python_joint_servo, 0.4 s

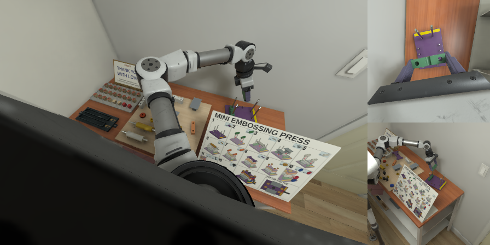R joints -47 100 91 94 69 66 29, 804 -91 192, 12 -40 -91, -96 -29 0, 75. Torso joints 681. Base. Head 22 56. Camera 236 26 640, 52 21 -83, 37 -93 0
arm.servo_j([-0.827, 1.740, 1.592, 1.649, 1.197, 1.156, 0.506])
arm.gripper.move(0.075)
torso.move(0.681)
base.move(0.000, 0.000, 0.000)
head.move(0.383, 0.978)

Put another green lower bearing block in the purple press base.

arm.servo_j([-0.606, 1.705, 1.637, 1.502, 1.239, 1.121, 0.476])
arm.gripper.move(0.062)
base.move(0.000, 0.000, -0.001)
